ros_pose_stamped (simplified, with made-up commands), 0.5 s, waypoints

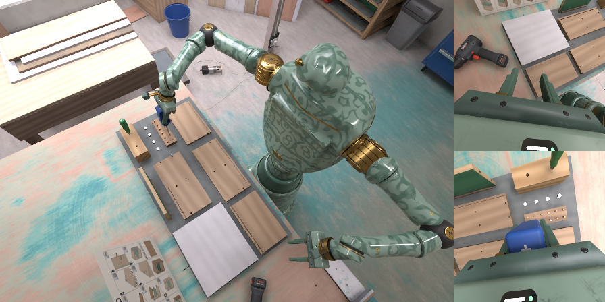R 470 -455 229, 35 -3 -94, -8 -100 0, 42. L 407 323 247, 49 -41 -77, -64 -77 1, 45. Base. Camera 665 216 1183, -30 -33 -89, -78 62 4
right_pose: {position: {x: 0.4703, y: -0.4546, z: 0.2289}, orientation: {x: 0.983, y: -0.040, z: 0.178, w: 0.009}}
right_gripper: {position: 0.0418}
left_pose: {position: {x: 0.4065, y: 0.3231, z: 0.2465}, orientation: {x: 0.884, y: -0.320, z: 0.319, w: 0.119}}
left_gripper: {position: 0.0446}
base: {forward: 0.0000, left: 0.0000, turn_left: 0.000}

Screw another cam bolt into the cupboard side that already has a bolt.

right_pose: {position: {x: 0.4644, y: -0.4654, z: 0.2278}, orientation: {x: 0.983, y: -0.040, z: 0.177, w: 0.011}}
right_gripper: {position: 0.0316}
left_pose: {position: {x: 0.4069, y: 0.3235, z: 0.2460}, orientation: {x: 0.884, y: -0.320, z: 0.319, w: 0.119}}
base: {forward: -0.0001, left: -0.0002, turn_left: 0.000}
